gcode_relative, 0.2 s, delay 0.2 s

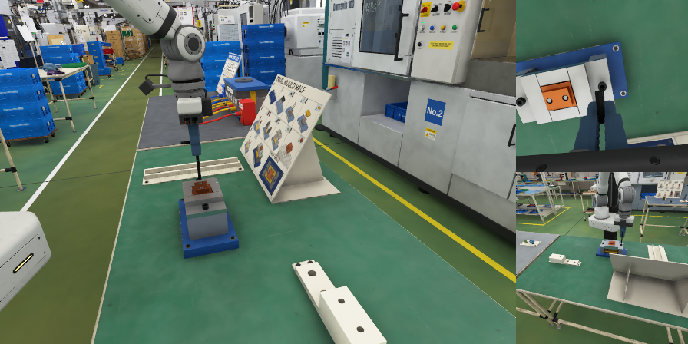R 430 372 163, 0 0 -100, -18 98 0, 5. Base. Camera 598 -315 405, -4 91 -40, 100 2 -4

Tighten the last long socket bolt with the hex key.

G91 G1 X-0.7 Y-2.7 Z0.0 A0.1 B-0.3 C-0.2 S0.1
